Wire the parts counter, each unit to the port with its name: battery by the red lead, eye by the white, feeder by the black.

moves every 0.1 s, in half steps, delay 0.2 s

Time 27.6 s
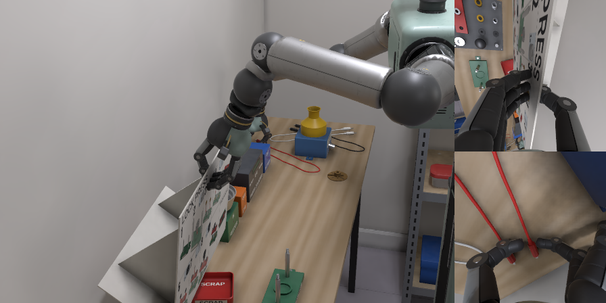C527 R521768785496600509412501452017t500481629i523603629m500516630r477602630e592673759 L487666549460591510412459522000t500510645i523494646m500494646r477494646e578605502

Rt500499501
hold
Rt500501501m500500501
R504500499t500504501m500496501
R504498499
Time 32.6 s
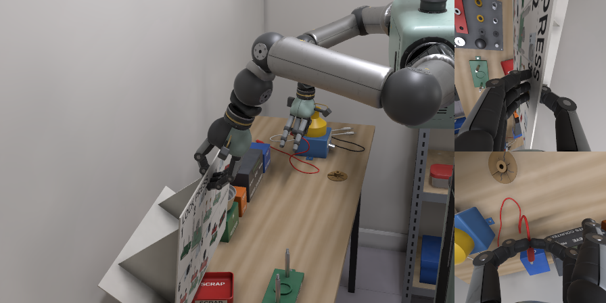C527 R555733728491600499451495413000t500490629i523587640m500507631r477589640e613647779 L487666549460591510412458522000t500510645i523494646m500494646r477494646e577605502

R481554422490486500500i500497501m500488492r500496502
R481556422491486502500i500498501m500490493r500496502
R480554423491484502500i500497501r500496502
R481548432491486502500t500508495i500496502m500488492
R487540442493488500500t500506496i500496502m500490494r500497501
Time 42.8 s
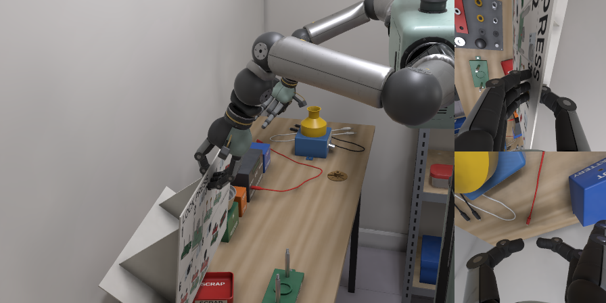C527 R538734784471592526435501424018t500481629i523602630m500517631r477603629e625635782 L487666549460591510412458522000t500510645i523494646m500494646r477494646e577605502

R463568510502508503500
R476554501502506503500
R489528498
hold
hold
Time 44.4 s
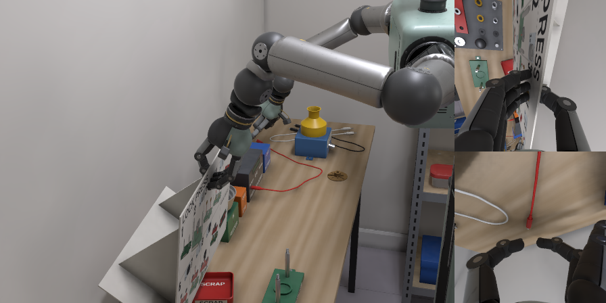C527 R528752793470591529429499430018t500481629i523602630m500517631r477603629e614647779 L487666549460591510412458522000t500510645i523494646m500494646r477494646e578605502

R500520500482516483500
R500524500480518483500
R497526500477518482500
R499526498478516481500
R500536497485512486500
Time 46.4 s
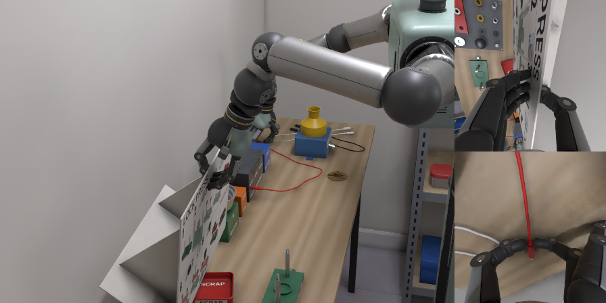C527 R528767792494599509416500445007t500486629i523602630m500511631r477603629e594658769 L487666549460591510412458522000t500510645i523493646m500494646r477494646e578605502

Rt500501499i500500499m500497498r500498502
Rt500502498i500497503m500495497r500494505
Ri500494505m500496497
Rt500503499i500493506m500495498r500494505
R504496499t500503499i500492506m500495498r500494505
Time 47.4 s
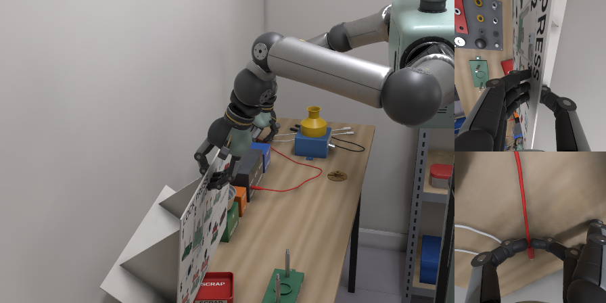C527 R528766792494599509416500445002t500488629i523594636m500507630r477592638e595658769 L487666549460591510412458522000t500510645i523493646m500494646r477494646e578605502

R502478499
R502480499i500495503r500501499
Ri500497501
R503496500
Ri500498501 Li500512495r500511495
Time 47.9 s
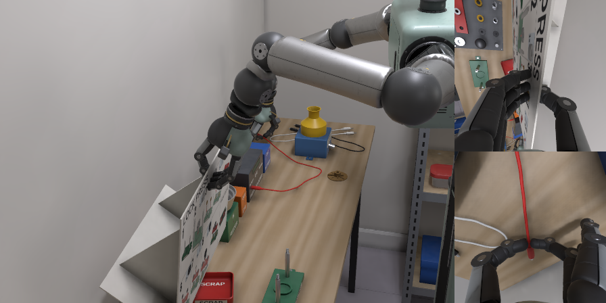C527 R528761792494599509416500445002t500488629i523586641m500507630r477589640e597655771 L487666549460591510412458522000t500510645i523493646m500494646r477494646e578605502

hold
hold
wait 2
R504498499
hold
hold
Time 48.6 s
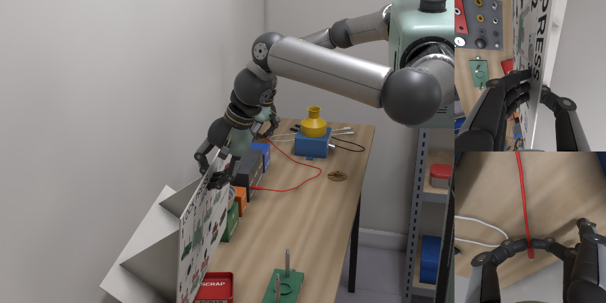C527 R528760792494599509416500445002t500488629i523582643m500507630r477587641e597655771 L487666549460591510412458522000t500510645i523493646m500494646r477494646e578605502

hold
R512470496505494504500t500506497i500502499m500490495r500505496
R526438491512488509500t500510494m500484490
R537416490515486514500t500512492i500499500m500482487r500504497
R542410483515484514500t500513492m500482487r500503498
R546414468514480512500t500511494i500497501m500484490
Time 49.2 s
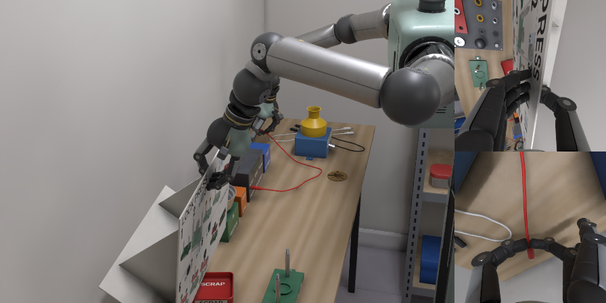C527 R531754792491599513419500442000t500488629i523583643m500506630r477587641e604651775 L486666549460591510412459522000t500510645i523493646m500494646r477494646e578605502

R547424452512478509500t500508496i500499500m500488493
R548444434507480502500t500505497i500503499m500491495r500505497
R547464420502480499500t500503499i500506497m500494497r500506495
R547480412499480496500i500509495r500507495
R547488410497482492500i500508495
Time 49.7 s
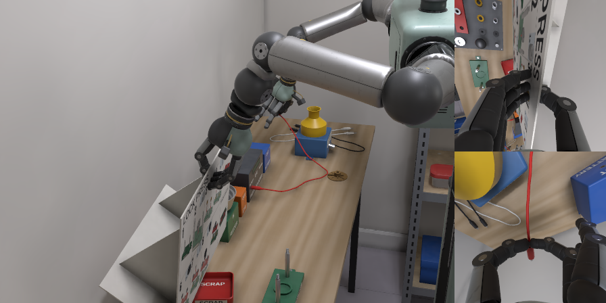C527 R542733781478595522430501428000t500489629i523581643m500506631r477588641e624635782 L487666549460591510412458522000t500510645i523493646m500494646r477494646e577605502

R546494408495482494500i500507495r500501499
R542500409494482492500i500505497r500503498
R536516411491480492500i500504498
R527536412487478492500r500501499
R516558421483478490500r500501499
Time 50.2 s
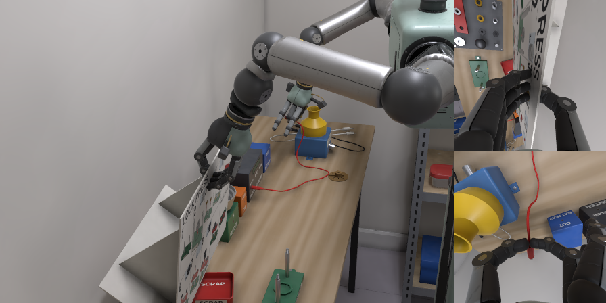C527 R554730756480597516445502417000t500489629i523592637m500506631r477594636e627633782 L487666549460591510412458522000t500510645i523493646m500494646r477494646e577605502

R504570432480478490500i500501499e465536494
R500576440478478491500i500502498r500499501e467540490
R496574445478480491500e472546489
R500564453482484493500i500499500r500499501
R499548466486488495500i500499501r500501499
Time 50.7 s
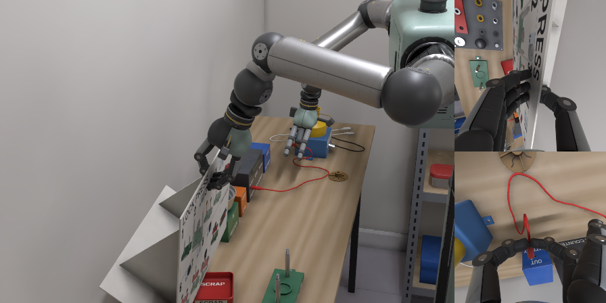C527 R557746735487599496463492408000t500489629i523595635m500506631r477597634e619643780 L487666549460591510412458522000t500510645i523493646m500494646r477494646e577605502

R500524483492492499500
R502506496
Rr500499500
hold
hold
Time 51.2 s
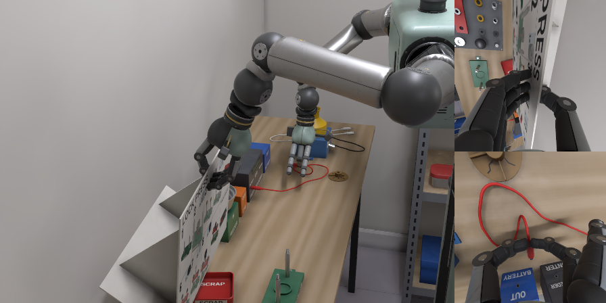C527 R557757727492598485472483406000t500489629i523595635m500506631r477597634e615650778 L487666549460591510412458522000t500510645i523493646m500494646r477494646e578605502

hold
hold
L503496500
hold
hold
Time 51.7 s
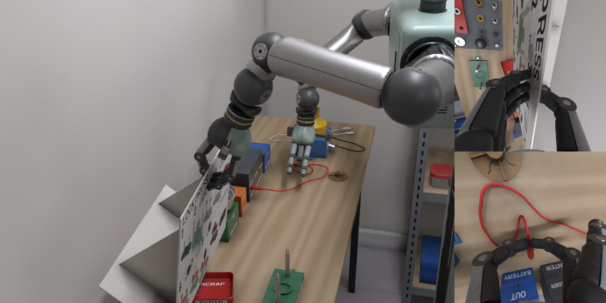C527 R557757727492598485472483406000t500489629i523595635m500506631r477595635e615650778 L487666549460591510412458522000t500510645i523493646m500494646r477494646e577605502

R491496524500502503500
R478496547502504506500
R462498556503504508500
R451500554502504509500
R450504540
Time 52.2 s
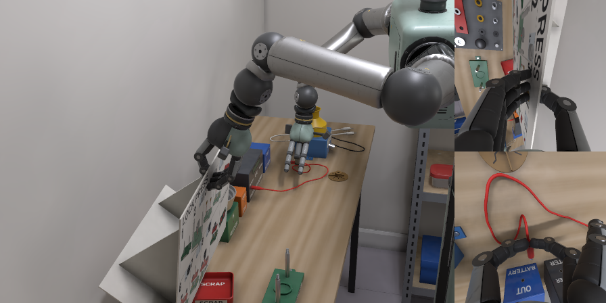C527 R555756732490598486471483406000t500489629i523595635m500506631r477595635e616649779 L487666549460591510412458522000t500510645i523493646m500494646r477494646e577605502

R458506521
R476502508
R494498502
hold
hold
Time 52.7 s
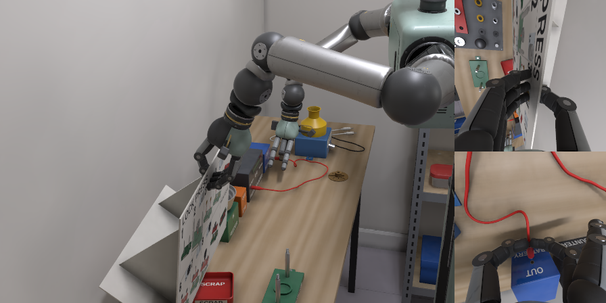C527 R543758741486598486470483406000t500489629i523595635m500507631r477595635e613650778 L487666549460591510412459522000t500510645i523493646m500494646r477494646e577605502

R498498501501500502500
R492498503501500504500 Lt500475484i500512494m500511495r500510496
R491498502
R494502502
R494502502
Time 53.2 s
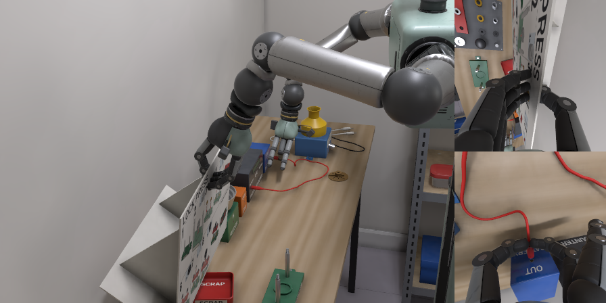C527 R542757741484598487470483406000t500489629i523595635m500507631r477595635e613651778 L487666549460591510412458522000t500510645i523493646m500494646r477494646e577605502

R496502501
R496502501
R497502502
R495498504
R492494503
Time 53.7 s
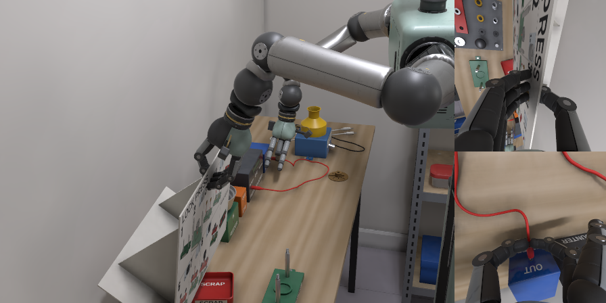C527 R540758742484598487470482406000t500489629i523595635m500507631r477595635e611652777 L487666549460591510412458522000t500509644i523494646m500493646r477493646e577605502

hold
hold
Rt500505497i500499500m500493495r500498502
hold
R494496502t500506497i500497502m500491495r500497503
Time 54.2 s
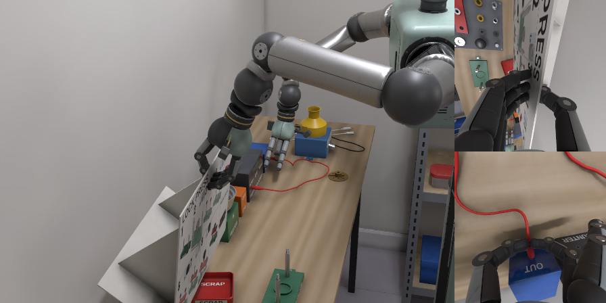C527 R539758742484598487470483406000t500489629i523595635m500507631r477595635e611652777 L487666549460591510412458522000t500509644i523494646m500493646r477493646e577605502

R491496504t500506496i500497502m500490494r500497502
R486494505
R484492505t500507496i500497502m500489493
R479490506501500504500i500497502m500488492r500497502
R476492505t500508495i500496502m500487491r500497502 Lr500512495
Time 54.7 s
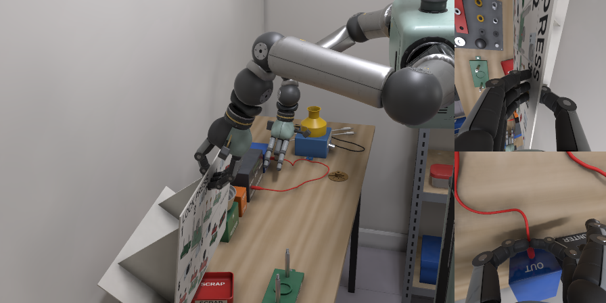C527 R539758742485598487470483406000t500489629i523592637m500507631r477591638e610652777 L487666549460591510412458522000t500509644i523494646m500493646r477493646e577605502

R476492505t500509495i500497502m500486491r500496502
R475492506i500497502r500497502
R472490509502502506500t500510494i500497502m500485490r500497502
R467488510i500497502m500484489r500497502
R461488512
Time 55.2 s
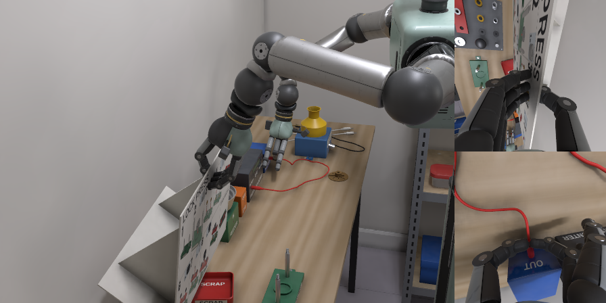C527 R538758743485598487471483406000t500489629i523587640m500507631r477587640e609653776 L487666549460591510412458522000t500509644i523494646m500493646r477493646e577605502

R458486514t500511493i500497502m500482488r500497501
R454486515500502507500
Rt500512492i500497501m500481486r500497501
Ri500498501m500480486r500497502
Ri500497501m500480485r500497502
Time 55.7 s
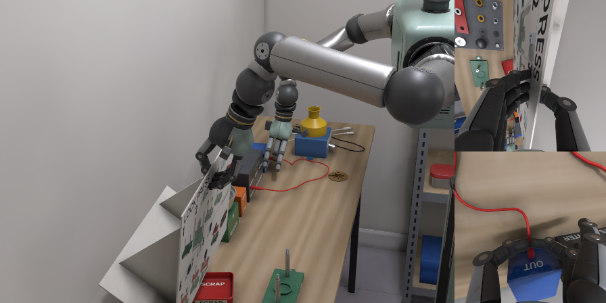C527 R538758743485598487470483406000t500490629i523583643m500507631r477583643e609653776 L488666548459591510412458522000t500509644i523494646m500493646r477493646e577604502

hold
R455486514i500497501r500497501
R466488511
R476490508
R486494505
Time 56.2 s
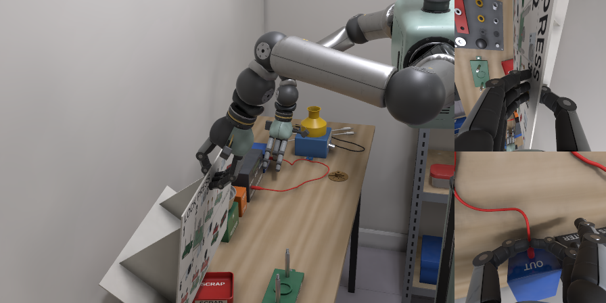C527 R538758743485598487470483406000t500490629i523579644m500507631r477578645e609653776 L488666548459591510412458522000t500509644i523494646m500493646r477493646e577604502

R496496501
R500496500
R504498499
R506498498
hold
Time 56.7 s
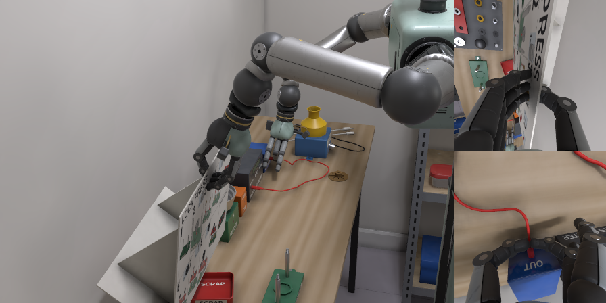C527 R538758743482598488470483406000t500490629i523578645m500507631r477577645e611652777 L486666549460591510412459522000t500509644i523494646m500493646r477493646e577605502

hold
R504498499t500511493i500502499m500482487r500503499
R503500500t500504496i500511495m500493493r500511494
Rt500495499i500515491m500506498r500516491
Rt500492500i500517489m500510500r500518489
Rt500491501i500513491m500511500r500516489
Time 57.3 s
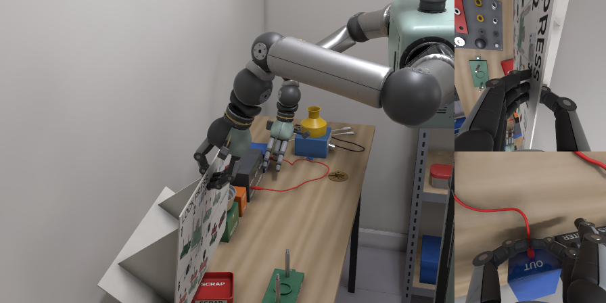C527 R538758743482598488470483406000t500490629i523581643m500507631r477581644e612652777 L487666549460591510412458522000t500509644i523494646m500493646r477493646e578605502

Rt500494501i500509493m500507501r500510492
Rt500497500i500506495
R503494500501500502500t500499500
R515470496503502510500m500499500r500502498
R528442494506504518500i500504496
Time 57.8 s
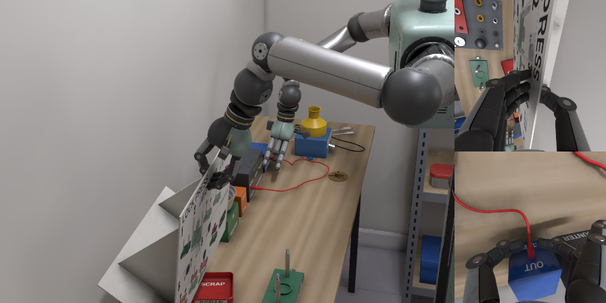C527 R538758743482598488470483406018t500481629i523599632m500517630r477601631e612652777 L487666549460591510412458522000t500509644i523494646m500493646r477493646e578605502

R538424507510506520500
R536418528513508518500 Li500511495r500512494
R526428555517510510500i500503498
R518446577518512501500
R510454587519514496500
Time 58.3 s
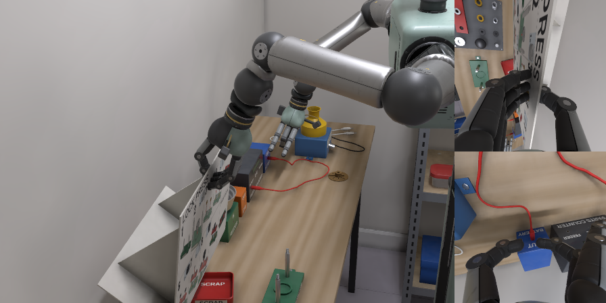C527 R544743745468595496468486406018t500481629i523600632m500517630r477601631e625639782 L487666549460591510412458522000t500509644i523494646m500493646r477493646e578605502

R510456590519514496500
R516456591519514496500
R517458592519514496500
R518470594518512497500
R520482597515510496500
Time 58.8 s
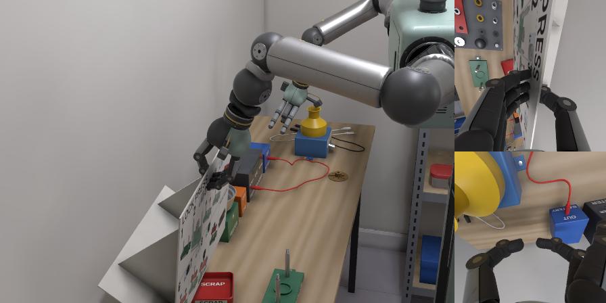C527 R548730769471594517457503410018t500481629i523602629m500516630r477601631e632629783 L487666549460591510412459522000t500509644i523493646m500493646r477494646e577605502

R526498598509510496500
R528508597506510498500
R528512597504508499500
R529516596503506500500
R530530587503506500500
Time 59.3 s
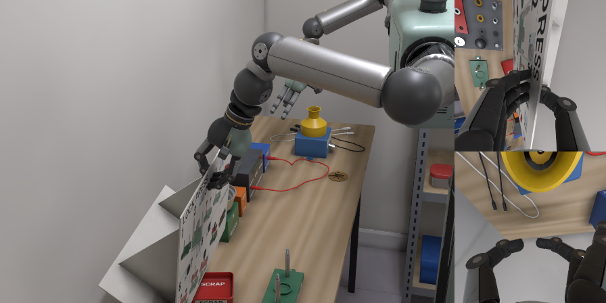C527 R553726796476592531448515416018t500481629i523603629m500516630r477601631e636624782 L487666549460591510412458522000t500509644i523493646m500493646r477494646e577605502

R531548574500508500500
R527572550503508500500
R523584528506508501500
R518576514506506501500
R516558508503504500500
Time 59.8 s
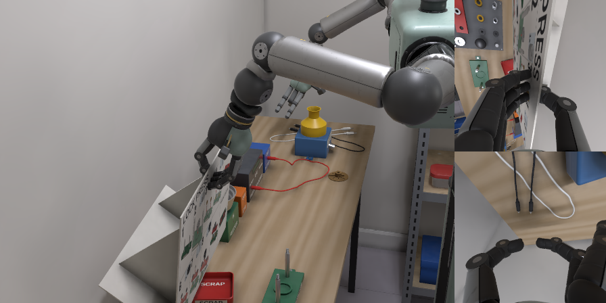C527 R561738818479592534443517420018t500481629i523603629m500516630r477601631e636626782 L487666549460591510412458522000t500509644i523493646m500493646r477494646e577605502

R511530504
hold
hold
hold
hold
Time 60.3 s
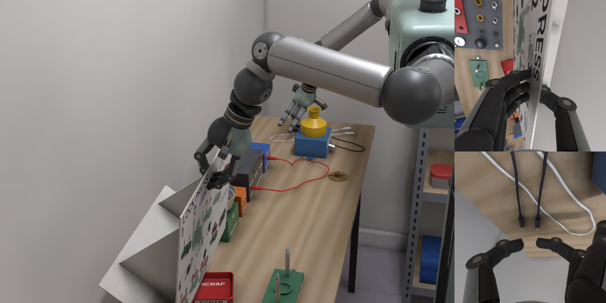C527 R564751820480591537440518422018t500481629i523603629m500516630r477601631e632632782 L487666549460591510412458522000t500509644i523493646m500493646r477494646e577605502

hold
hold
R500496497
hold
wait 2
R502504499494508499500
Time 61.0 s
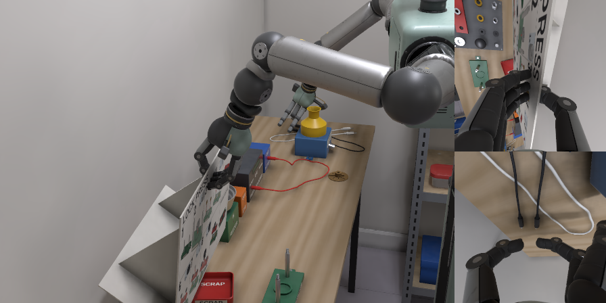C527 R564751820480591537440518422018t500481629i523603629m500516630r477601631e632632782 L487666549460591510412458522000t500509644i523493646m500493646r477494646e577605502

R502510499488514497500
R499514498481518494500
R499514498478522494500
R498516497478522494500e460526497
R499516498478522494500e461528494
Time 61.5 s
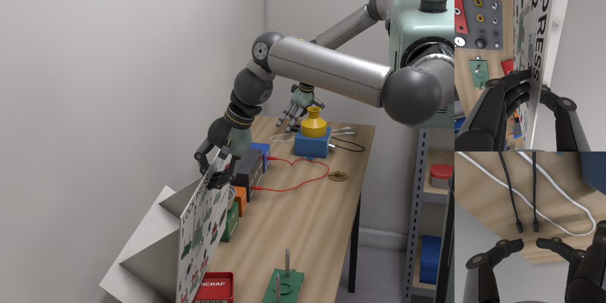C527 R564753820487595528432512428018t500481629i523603629m500516630r477601631e630635782 L487666549460591510412458522000t500509644i523493646m500493646r477494646e577605502

R497512500478524494500e461534492
R503518498477524492500e454536489
R497516500478522494500
R499520498480520493500
R500532497486514495500
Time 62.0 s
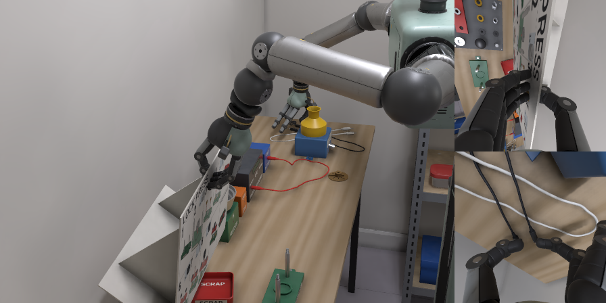C527 R563758819497600509418503443018t500481629i523603629m500516630r477601631e620643780 L487666549460591510412458522000t500509644i523493646m500493646r477494646e577605502

R502540499494506499500
R503532500
R504518499500500500500
R502508499t500501500
hold
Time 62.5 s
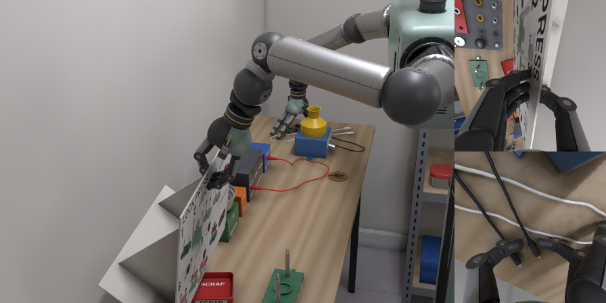C527 R563767819500600500413500450018t500481629i523603629m500516630r477601631e609653776 L487666549460591510412458522000t500509644i523493646m500493646r477494646e577605502

Rt500500501m500501501
hold
Rt500501501m500499501r500502498
R505500496t500504501m500496501
R505496494501502502500
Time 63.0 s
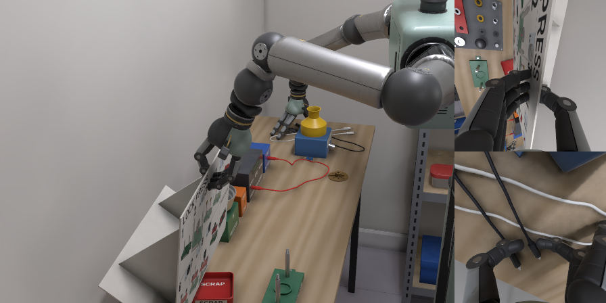C527 R564767819500600501413501450017t500482628i523603629m500516630r477601631e608653776 L487666549460591510412458522000t500509644i523493646m500493646r477494646e577605502

R506498495t500504500m500495500
Rt500504500m500495500
R503500498t500504500m500495500
R502502499t500499500m500499500
Rt500501499i500498502m500496498r500502498
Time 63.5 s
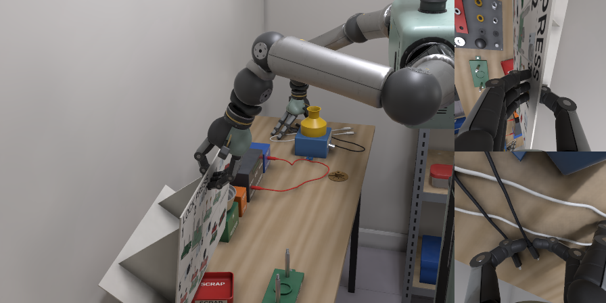C527 R564767818500600501413500451008t500486629i523603629m500511631r477600631e610652777 L487666549460591510412458522000t500509644i523493646m500493646r477494646e577605502

Rt500503498i500494505m500494497r500498502
Rm500494497r500495504
Ri500494505r500494504
Ri500494505m500496498r500494505
R503500498t500503499i500494505r500494505
